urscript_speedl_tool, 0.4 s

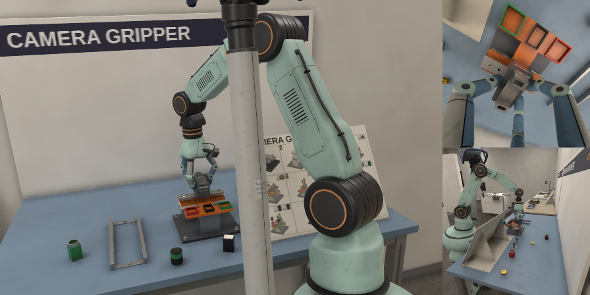R -91 444 1066, 3 100 2, -96 3 -28, 38, tips 0 -34 146, 17 16 143, -17 16 143. Base. Camera 574, -1 30 95, 100 4 0

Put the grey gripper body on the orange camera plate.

speedl(in_tool([0.005, 0.001, 0.000, 0.00, 0.00, 0.00]), a=5)
rq_move(213)
set_thumb([0.000, 0.000, 0.000])
set_index([0.000, 0.000, 0.000])
set_middle([0.000, 0.000, 0.000])
set_base([0.000, 0.000, 0.000])
